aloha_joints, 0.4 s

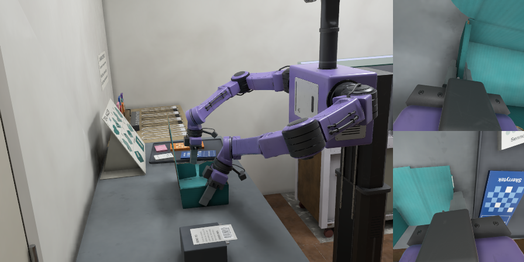R joints 82 60 79 100 -79 -82 64, 516 -298 13, 11 -1 -99, 3 -100 1, 0. L joints 84 38 73 108 -113 -77 104, 537 106 25, 51 -1 -86, -4 -100 -1, 13. Torso joints 785. Base. Camera 702 1282 624, -13 -95 -28, -99 15 -6
[1.462, 0.663, 1.266, 1.891, -1.964, -1.336, 1.817, 0.14, 1.423, 1.050, 1.386, 1.740, -1.372, -1.426, 1.117, 0.00, 0.785, 0.000, 0.000, 0.000]

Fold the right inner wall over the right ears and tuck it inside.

[1.453, 0.661, 1.258, 1.892, -1.997, -1.334, 1.833, 0.07, 1.391, 1.208, 1.383, 1.933, -1.664, -1.131, 1.264, 0.00, 0.785, 0.000, 0.000, 0.001]
